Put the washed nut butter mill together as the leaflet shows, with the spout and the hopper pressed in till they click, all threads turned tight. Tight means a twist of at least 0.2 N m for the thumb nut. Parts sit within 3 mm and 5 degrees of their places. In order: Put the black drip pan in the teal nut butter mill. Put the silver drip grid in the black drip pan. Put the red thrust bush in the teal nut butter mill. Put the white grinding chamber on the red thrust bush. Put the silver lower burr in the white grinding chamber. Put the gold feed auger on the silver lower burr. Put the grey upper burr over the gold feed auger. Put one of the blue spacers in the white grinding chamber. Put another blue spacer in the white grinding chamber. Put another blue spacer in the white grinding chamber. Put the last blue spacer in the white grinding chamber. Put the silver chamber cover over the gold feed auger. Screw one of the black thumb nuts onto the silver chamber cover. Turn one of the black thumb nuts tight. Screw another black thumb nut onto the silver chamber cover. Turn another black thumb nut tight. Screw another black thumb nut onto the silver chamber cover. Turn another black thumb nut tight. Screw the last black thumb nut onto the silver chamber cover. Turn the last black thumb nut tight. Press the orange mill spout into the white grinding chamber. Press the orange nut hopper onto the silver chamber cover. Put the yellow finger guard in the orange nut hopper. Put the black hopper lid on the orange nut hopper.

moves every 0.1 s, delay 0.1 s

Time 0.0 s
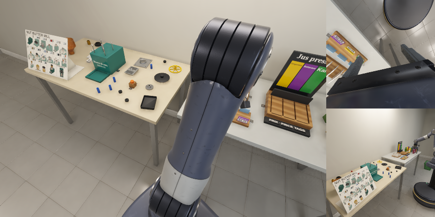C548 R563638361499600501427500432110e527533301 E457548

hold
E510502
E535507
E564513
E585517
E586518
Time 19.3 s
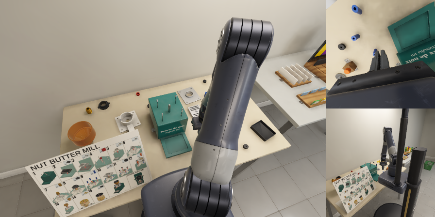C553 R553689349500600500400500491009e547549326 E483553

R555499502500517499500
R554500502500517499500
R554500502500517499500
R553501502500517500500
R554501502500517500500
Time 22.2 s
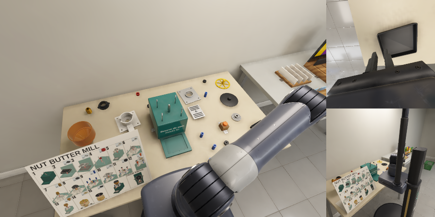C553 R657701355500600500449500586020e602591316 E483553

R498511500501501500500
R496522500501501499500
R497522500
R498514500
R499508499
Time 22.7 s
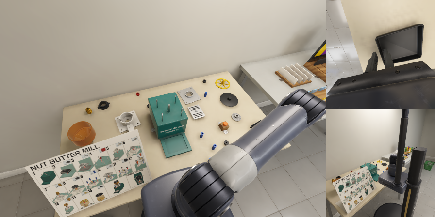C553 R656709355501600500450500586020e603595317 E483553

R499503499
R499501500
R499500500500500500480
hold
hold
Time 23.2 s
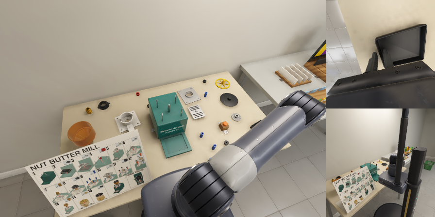C553 R656711355501600500450500586014e603597317 E483553

hold
hold
hold
R496485498500499500500
R490472496500497500500
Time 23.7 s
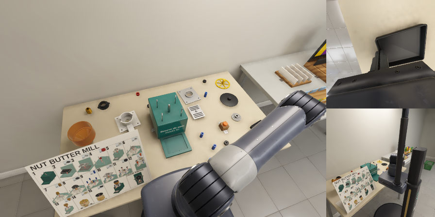C553 R655711354501600500450500586002e603597317 E483553

R477468492500493500500
R463471488500488500500
R455475486500486500500
R453479487500486501500
R451480487499485501500
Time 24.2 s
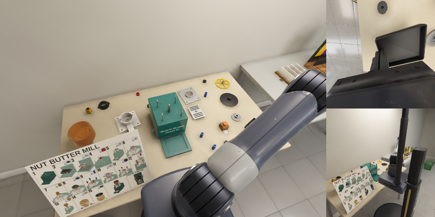C553 R639696349501600501435500576002e595575315 E483553

R451481488499484501500
R451483490500484501500
R451484491500485501500
R450484492500485500500
R450484494500485500500
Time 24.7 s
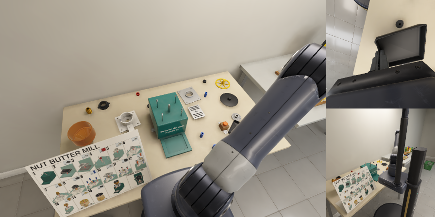C553 R612686343501600500416500554002e581557313 E483553

R450484495500485501500
R450484496499484501500
R449485498500484501500
R450485499500485501500
R449485501500485501500
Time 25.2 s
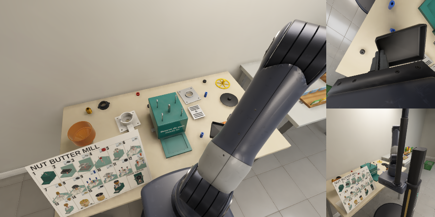C553 R585678341501600500404500526002e564544311 E483553

R449486502500484500500
R449486504500484500500
R449486505500484501500
R449488507499485501500
R449489508500485501500
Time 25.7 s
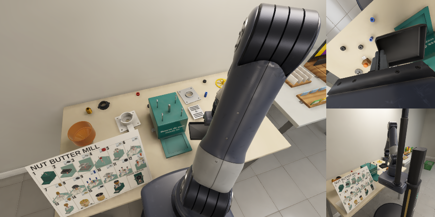C553 R557670342501600500400501497002e546536307 E483553

R450491510500484501500
R451497510500485501500
R461512510500488501500
R475529508500493501500
R487543505500496501500
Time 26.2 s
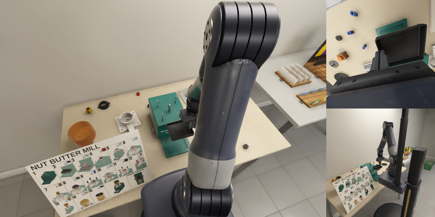C553 R533672347501600500404501471002e533536309 E483553

R496548502
R500546500
R501537499
R501525499
R500515500
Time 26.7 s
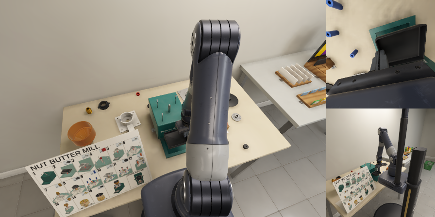C553 R531695347500600500405500469002e531552331 E483553

R500505500
R500501499
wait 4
R501499499
hold
hold
R501500500
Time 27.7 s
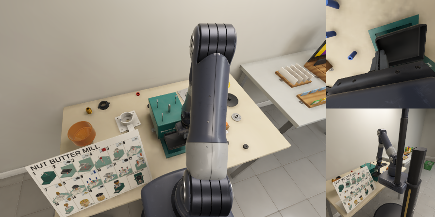C553 R531697347500600500405500469002e531555334 E483553

hold
hold
R500504499
R501509499
R501512499501501501500
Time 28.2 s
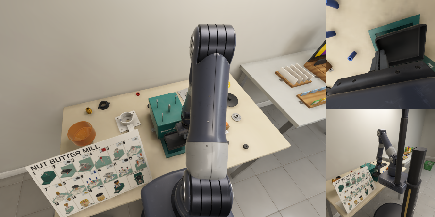C553 R532699347501600500405500469002e532556335 E483553

R501511500
R501511499
R501511500501501500500
R501512499
R500511499
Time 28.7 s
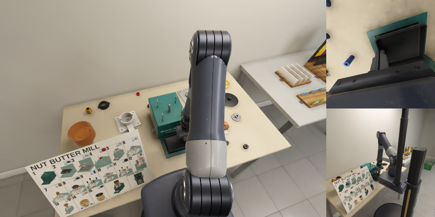C553 R532705347500600501404500471002e533562340 E483553

R500510499
R500507500
hold
hold
hold
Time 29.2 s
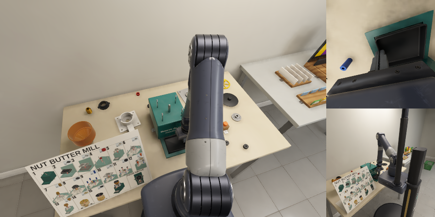C553 R532709347500600501404500471002e533566343 E483553

hold
R500501500500500500513
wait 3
R501499499
hold
hold
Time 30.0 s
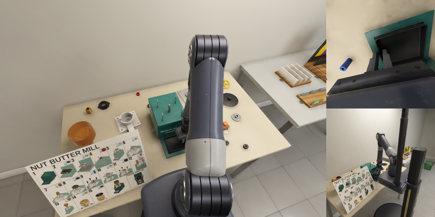C553 R532709347500600501404500471015e533566343 E483553

hold
R500487500
R502473500500501500500
R507461503500504500500
R512457507500509500500
R517466511500514500500
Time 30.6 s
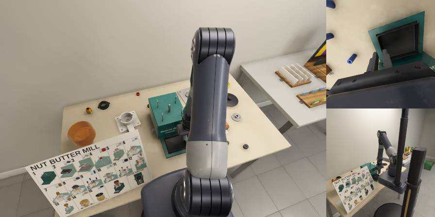C553 R534699348500600501404500473015e534557336 E483553

R521477514500517500514
R522486517499519500500
R520491517499519500500
R518495519500519499500
R517497519500519499500
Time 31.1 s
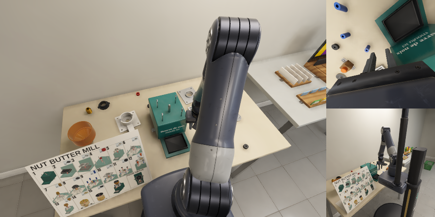C553 R544687356500600500400500504029e540549327 E483553

R515499519500518500500
R515500520500518500500
R513501520500519500500
R511502520500518500500
R509502521501518499500
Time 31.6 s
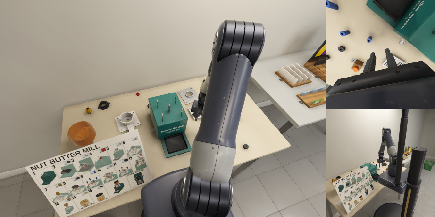C553 R552686367500600500408500539029e544552330 E483553

R508502523501519499500
R506503523500519500500
R505503524500518500500
R504503524500519500500
R502504524501518500500
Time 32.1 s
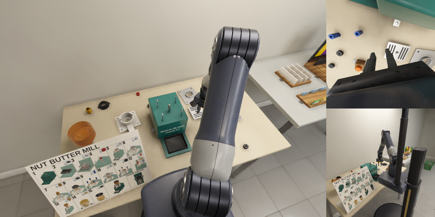C553 R555688380500600500427500569029e546558335 E483553

R501505526501518500500
R500507526500519500500
R498510526500519500500
R497514525501517500500
R497520518501512500500
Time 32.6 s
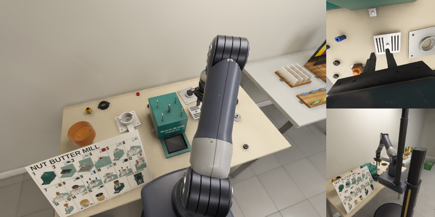C553 R556692394500600499456501590029e546568342 E483553

R498522509500507500500
R499514503
hold
hold
hold
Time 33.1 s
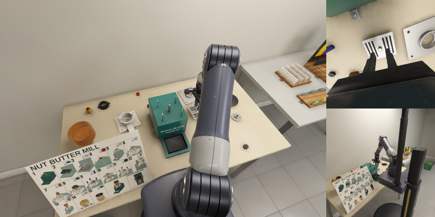C553 R555700400500600499467501595029e545576347 E483553

hold
hold
R501511498
R501522498
R500523498
R500514499501499500500
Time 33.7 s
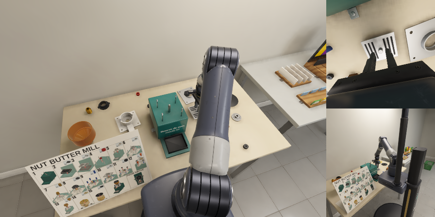C553 R555705399500600499467501594029e546580349 E483553

R500508499
R500504499
hold
hold
R500500499500500500481
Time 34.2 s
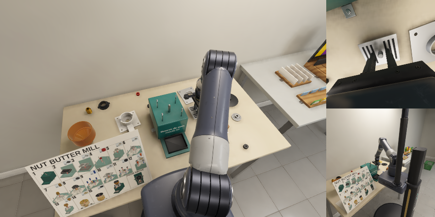C553 R555710399500600500466500594029e546583350 E483553

hold
hold
hold
hold
hold
R500500499500500500496
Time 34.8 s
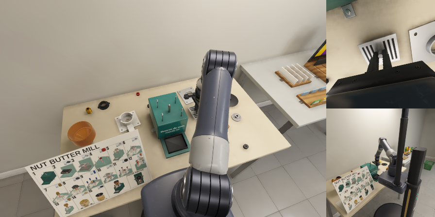C553 R555710399500600501467500594013e546583350 E483553

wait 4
R502484498
R505469495500498500500
R514463486500494500500
R524467475500490500500
R531473467500486500500
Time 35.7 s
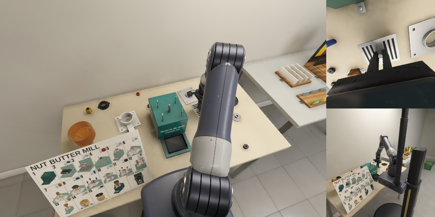C553 R559698395500600501461499592013e548574345 E483553

R532481463500484500500
R529487463499483500500
R526491464499482500500
R521495466500482500500
R516497467500482500500
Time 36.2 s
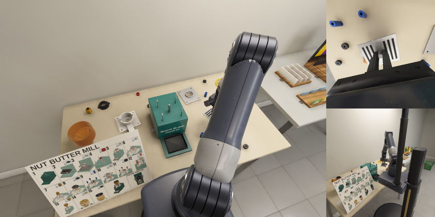C553 R575690376500600501434499575013e557561334 E483553

R510498470500482500500
R506499472500482500500
R501501474499482500500
R496502476499481500500
R490502479500481500500
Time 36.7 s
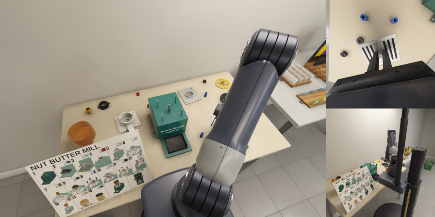C553 R579690361499600500412499548013e562556327 E483553

R485501481500482500500
R480502483500482500500
R475503485500482500500
R469503487500482500500
R465502490500482500500
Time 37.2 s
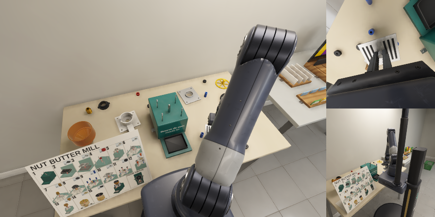C553 R569691351500600500401500515013e558553326 E483553

R460503493500482500500
R455505494500482500500
R452506496500483501500
R450507498500484501500
R457510500500487501500
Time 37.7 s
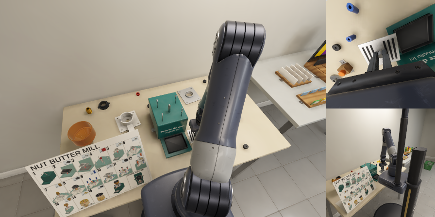C553 R545694348500600500402500482013e544552330 E483553

R467511501500490500500
R483507500
R494502500
R500499499500500501500
hold
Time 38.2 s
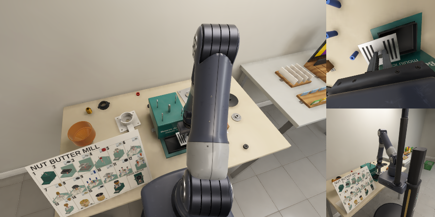C553 R533698348500600500405500470013e533556335 E483553

hold
R488499496
R475499492
R469500490500501500500
R471501490
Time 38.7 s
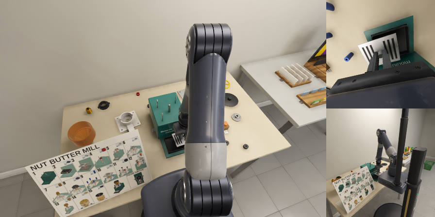C553 R527697346500600500405500470013e529555334 E483553

R481506493
R491510496
R497511499
R500510499
R501509499
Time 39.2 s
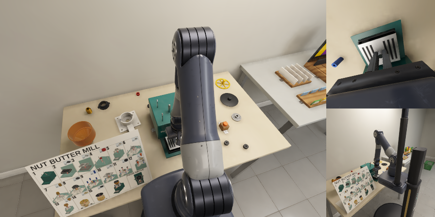C553 R519702343499600500404499471013e521558337 E483553

R500509500501501500500
R500509500
R500507500
R501503500
hold
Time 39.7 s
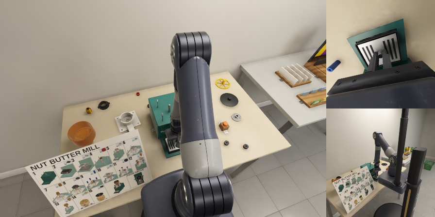C553 R519706344500600500404500472013e520563340 E483553

hold
R500500499
R500500499500500500510
R500500499500499500504
hold
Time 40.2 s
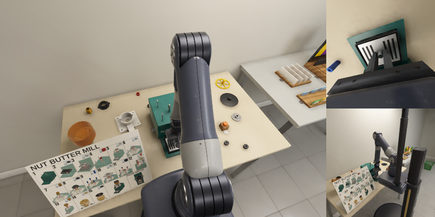C553 R519707344500600501404500472021e520564341 E483553

hold
hold
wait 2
R501489499
R500476500
R499465500
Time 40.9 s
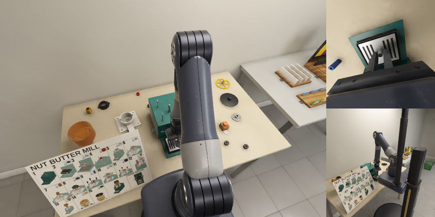C553 R519703343500600500404500471017e521562339 E483553

R496460499
R488456498501500500500
R478455499502500500523
R468457501502500500500
R463463504502500501500
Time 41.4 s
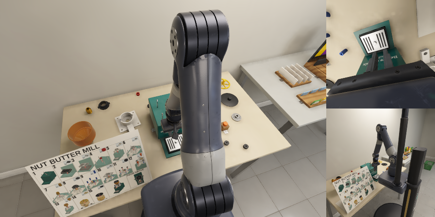C553 R512680343500600503404500471022e519543320 E483553

R460467510503500501500
R459470516503500501500
R460472523504500501500
R463473530504500502500
R469474536503500502500
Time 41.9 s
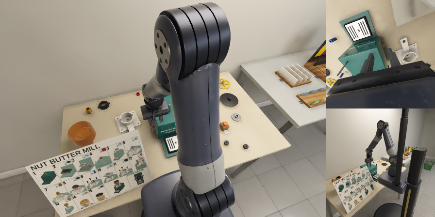C553 R490663352498600509404501471040e513535304 E483553

R475477539503500501500
R482480536503500501500
R488485530503500501500
R495492517
R499497505
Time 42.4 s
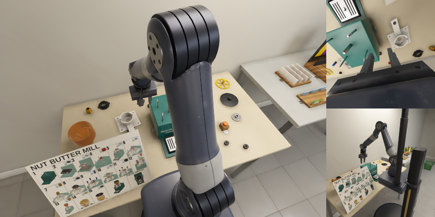C553 R479653370496599514404500471040e510537307 E483553

hold
hold
hold
hold
B502496500
B506484500
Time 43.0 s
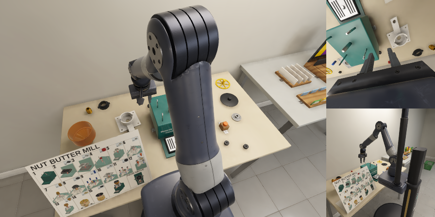C553 R479653370496599514404500471040e510537307 E483553

B512470500
B515461500
B515461500
B512469500
B507484500
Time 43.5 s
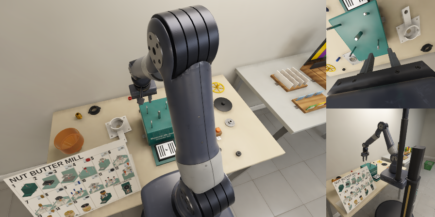C553 R479653370496599514404500471040e508537305 E483553

B509497500
B521502500
B536501500
B544500500
B542500500
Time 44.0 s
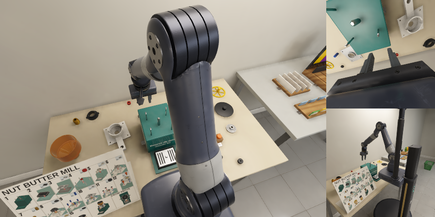C553 R479652370496599514404500471040e511537305 E483553

B530500500
B513500500
hold
hold
hold
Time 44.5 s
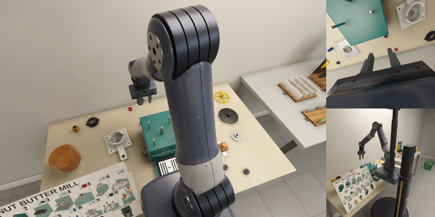C553 R479652370496599514404500471040e510537307 E483553

hold
hold
hold
R492504510
R483511521501500500500
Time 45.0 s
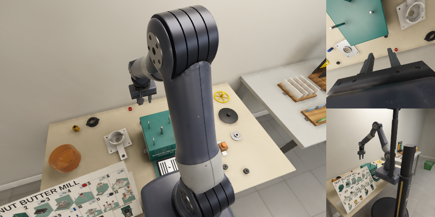C553 R478653371496599514404500471040e510537307 E483553

R478523528501500500500
R477531529502500501500
R476536529
R476536529502500501500
R477538529
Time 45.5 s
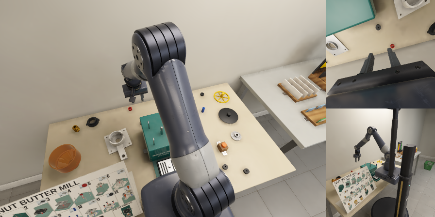C553 R466668386496599516404501471040e500550321 E483553

R477538529502499501500
R478538528
R478539527502500501500
R479541526
R482541523
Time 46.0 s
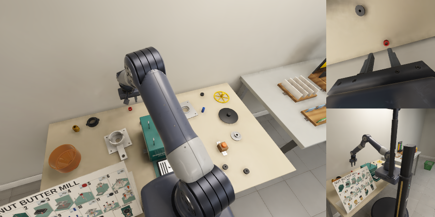C553 R453689401495598518404500471040e490573336 E483553

R489536515
R496527506502500501500
R499514501
hold
R501499500
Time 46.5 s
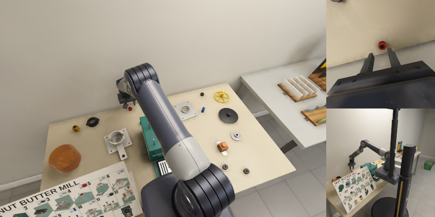C553 R448704407494598519404500471040e485590342 E483553

hold
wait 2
R497509497495499498500
R495517494490499497500
R496519495492500498500
R499512498
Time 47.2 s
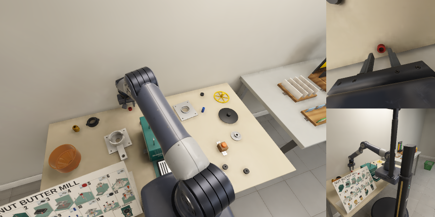C553 R447708406497599512405500470040e484597343 E483553

R500508499
R501504499
hold
R501499500
hold
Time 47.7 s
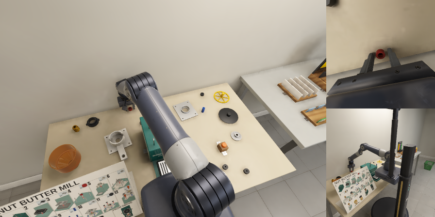C553 R447713405497599510405500470040e484601344 E483553

R501499500500500500480
hold
R501499499
hold
hold
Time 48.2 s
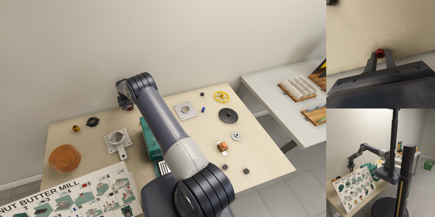C553 R447713405497599510404500470024e484601344 E483553

hold
R501499500500500500495
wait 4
R500499499
hold
hold
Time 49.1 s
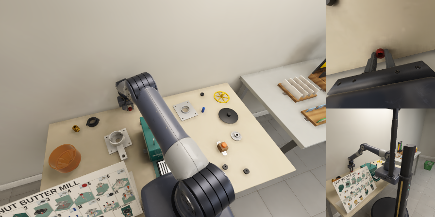C553 R447713405497599510405500470024e484601344 E483553

hold
hold
hold
R502499499
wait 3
R503484498
R507469497
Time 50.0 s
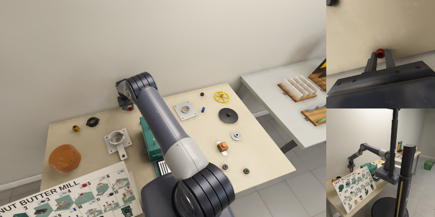C553 R447712405497600510405500470024e484601344 E483553

R516460492
R525461486
R531461483
R534465480
R535468477
